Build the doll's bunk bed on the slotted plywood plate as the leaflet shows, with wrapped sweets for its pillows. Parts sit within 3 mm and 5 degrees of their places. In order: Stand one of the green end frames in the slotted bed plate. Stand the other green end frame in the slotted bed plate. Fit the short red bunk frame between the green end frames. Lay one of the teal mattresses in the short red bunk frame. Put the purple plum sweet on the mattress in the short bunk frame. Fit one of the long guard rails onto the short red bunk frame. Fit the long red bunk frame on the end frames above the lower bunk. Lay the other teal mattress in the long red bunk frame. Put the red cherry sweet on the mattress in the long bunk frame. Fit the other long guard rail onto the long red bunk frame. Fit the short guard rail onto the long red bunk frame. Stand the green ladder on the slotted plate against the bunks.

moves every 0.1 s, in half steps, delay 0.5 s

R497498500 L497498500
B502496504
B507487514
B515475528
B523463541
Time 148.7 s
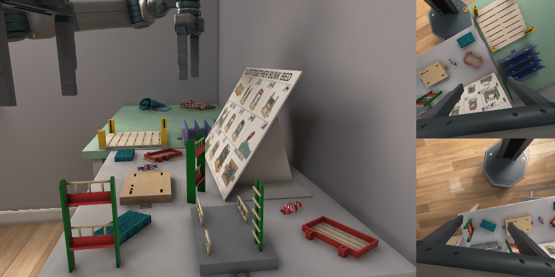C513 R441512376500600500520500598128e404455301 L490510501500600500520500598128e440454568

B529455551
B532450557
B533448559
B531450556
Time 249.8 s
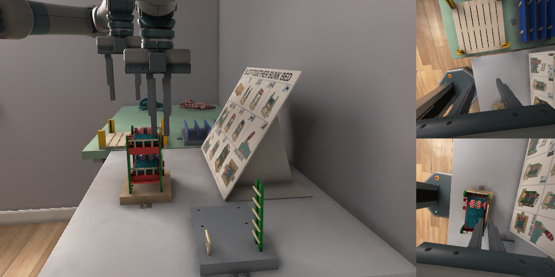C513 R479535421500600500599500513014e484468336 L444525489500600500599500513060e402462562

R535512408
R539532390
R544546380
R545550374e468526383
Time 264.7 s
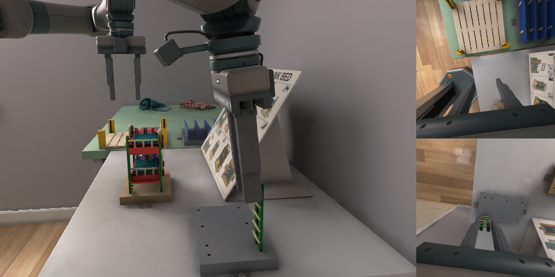C513 R519543359513599501487500599032e466472285 L444525489500600500599500513060e402461562

R491438504
R479424515
R464420528
R447426546e511456519
R427436563e518460532
R413442575
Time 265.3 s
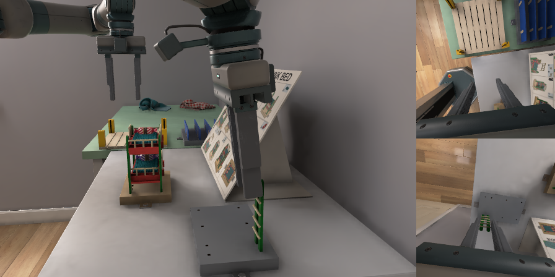C513 R518540359513599501487500599032e466470285 L444525489500600500599500513060e402461562

R405446583
R400448587
R398448588
R395448587
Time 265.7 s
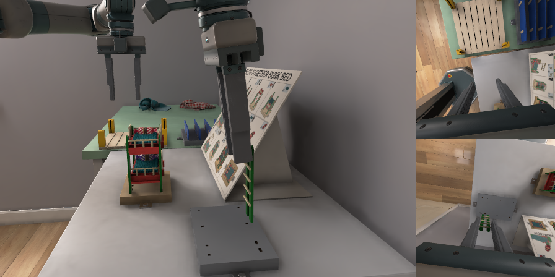C513 R511526365513599501487500599032e468463287 L444525489500600500599500513060e402461562

R395450587
R397450589e530454589
R397450589e527452596
R397448589e524448599
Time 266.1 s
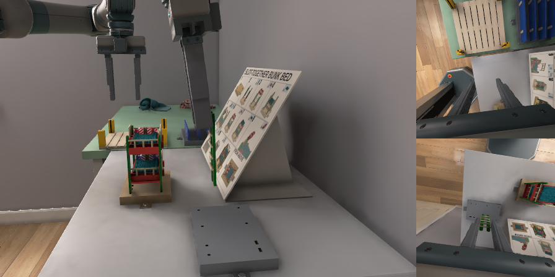C513 R496518379514599501487501599032e472458295 L444525489500600500599500513060e402461562

R397448586e519448605
R402452583e513448607
R407460577e510454599
R419478566e507470591
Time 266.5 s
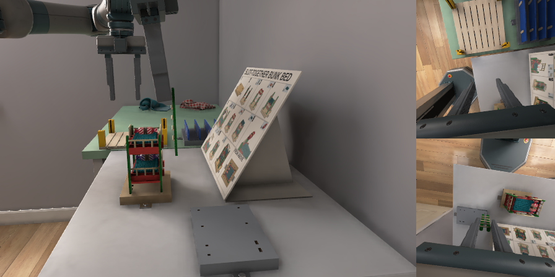C513 R482511392514599501487501599032e477450309 L444525489500600500599500513060e402461562

R434498552501500502500e505486575
R452528539e508508556
R469558525
R482586513
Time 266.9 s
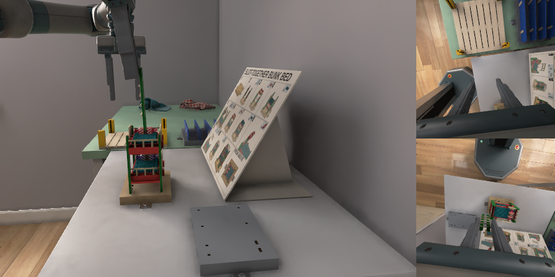C513 R465503408513599501487501599032e479441326 L444525489500600500599500513060e402461562

R490612503
R494626499
R496628498
R502614499
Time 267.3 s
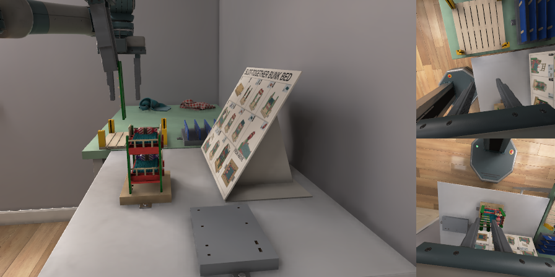C513 R456505416513599501487501599032e481440337 L444525489500600500599500512060e402461562

R507592500
R514566499
R517544500
R514526499
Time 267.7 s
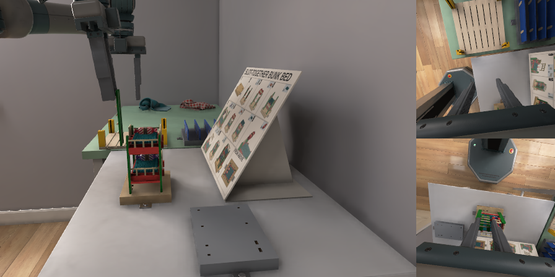C513 R455521417512599501487501599032e483454340 L444525489500600500599500513060e402461562

R509512499
hold
hold
hold
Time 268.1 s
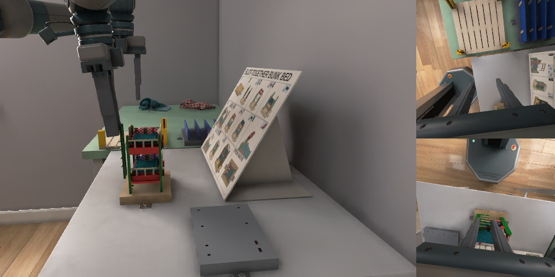C513 R457536417512599501487500599032e484464340 L444525489500600500599500513060e402461562

R500500497
R502502496
R503506498
R503506498501500502500
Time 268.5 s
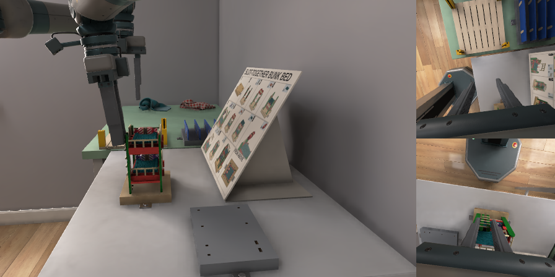C513 R458539417513599501487500599032e484465339 L444525489500600500599500513060e402461562

R502506499
R500506497
hold
R498504497
R499504498
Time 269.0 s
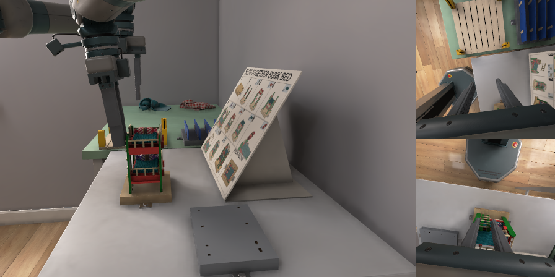C513 R459540417512599501487500599032e484466339 L444525489500600500599500513060e402461562

R499504498
hold
hold
hold
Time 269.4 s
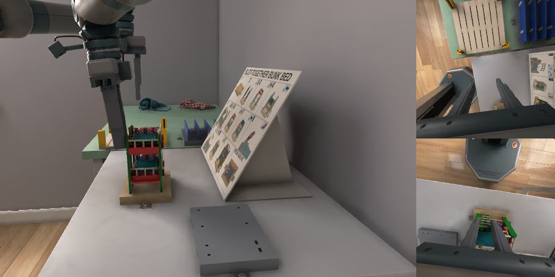C513 R459541417512599502487500599032e484466338 L444525489500600500599500513060e402461562

R498504497498500501500
R498508497500500503500
R498510497
R498508497501500504500
hold
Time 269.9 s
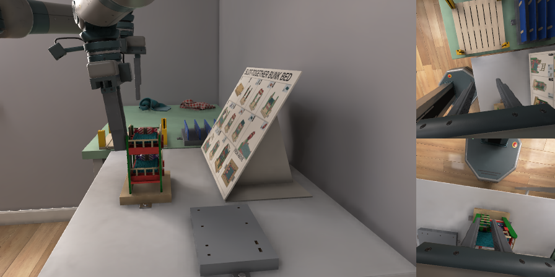C513 R459541417512599502487500599032e484467338 L444525489500600500599500513060e402461562

R498502497500500503510
R498500497498500501504
R496500498
R486496498500500500500
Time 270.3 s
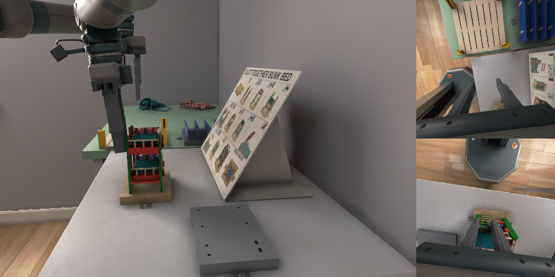C513 R459543417510599501487500599032e484468338 L444525489500600500599500513060e402461562

R472490495500500500540e502492506
R451470491502500499540e499476513 Le503500498
R436446489500500500540
R433418489500500500528
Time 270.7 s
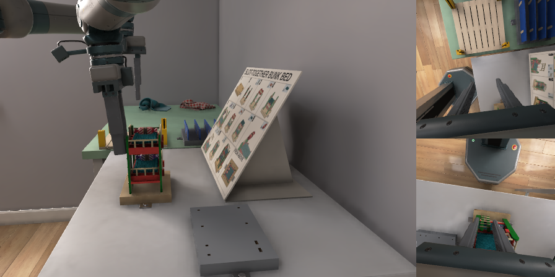C513 R459543417509600501487500599036e484469338 L444525489500600500599500513060e402461562

R440396492
R455390493
R470398492
R483418493
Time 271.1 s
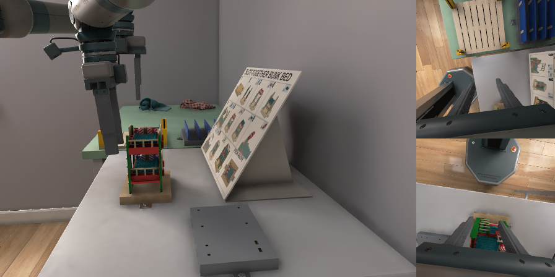C513 R452538416509600501487500599096e484466339 L444525489500600500599500513060e402461562

R489440495
R496464498
R497482500
hold
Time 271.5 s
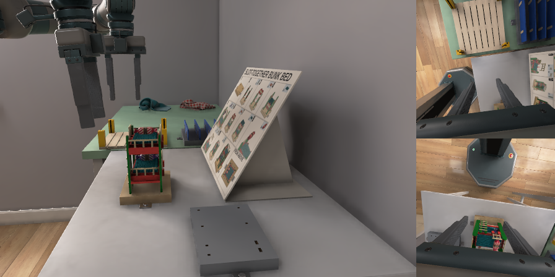C513 R445523415510600501487500599100e483454342 L444525489500600500599500513060e402461562

hold
hold
hold
hold
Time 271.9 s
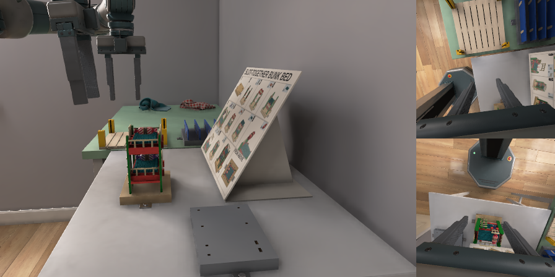C513 R444516415509600501487500599100e482448342 L444525489500600500599500513060e402461562

hold
hold
hold
R498498497
